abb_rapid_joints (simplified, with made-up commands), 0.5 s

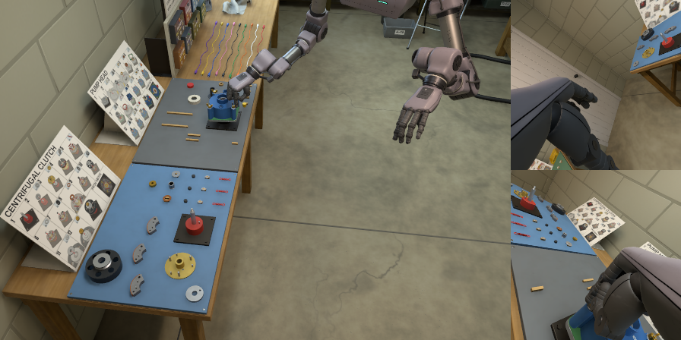R joints -17 7 102 -23 -37 38, 433 -355 130, 27 -10 -96, 90 -33 29, 0, tips 21 44 81, 20 44 123, 5 43 74, -11 40 66, -27 38 60. L joints 11 34 126 25 -82 1, 523 387 408, 26 20 -94, -95 24 -21, 96, tips 15 12 123, 26 -105 124, 5 -106 125, -16 -106 122, -40 -102 103. Torso joints 737. Base. Camera 1569 615 1213, -57 -43 -70, -61 80 0
T_ROB_R: MoveAbsJ [-16.7,7.1,101.8,-22.8,-36.9,37.6], v10, fine, tool0;
T_ROB_R: g_MoveTo 0.0;
T_ROB_R: Set_thumb [20.8,43.5,80.6];
T_ROB_R: Set_index [20.1,43.7,123.3];
T_ROB_R: Set_middle [5.0,43.4,74.2];
T_ROB_R: Set_ring [-11.3,39.9,66.4];
T_ROB_R: Set_little [-27.1,37.7,59.9];
T_ROB_L: MoveAbsJ [11.5,34.3,126.1,25.1,-82.0,1.4], v10, fine, tool0;
T_ROB_L: g_MoveTo 96.0;
T_ROB_L: Set_thumb [15.0,12.0,123.1];
T_ROB_L: Set_index [25.9,-105.4,124.4];
T_ROB_L: Set_middle [5.0,-106.2,125.3];
T_ROB_L: Set_ring [-16.1,-106.3,121.7];
T_ROB_L: Set_little [-39.7,-102.0,103.2];
Set_torso [737.5];
Set_base [0.0,0.0,0.0];

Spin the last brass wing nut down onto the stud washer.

T_ROB_R: MoveAbsJ [-17.5,13.0,100.5,-19.7,-35.3,40.8], v80, fine, tool0;
T_ROB_R: Set_thumb [21.3,43.5,80.3];
T_ROB_R: Set_index [20.2,47.6,124.6];
T_ROB_R: Set_middle [5.0,43.1,74.6];
T_ROB_R: Set_ring [-11.2,39.9,66.4];
T_ROB_R: Set_little [-27.0,37.7,59.8];
T_ROB_L: MoveAbsJ [11.5,34.4,126.1,25.2,-82.0,1.4], v10, fine, tool0;
Set_base [0.0,-0.1,0.0];
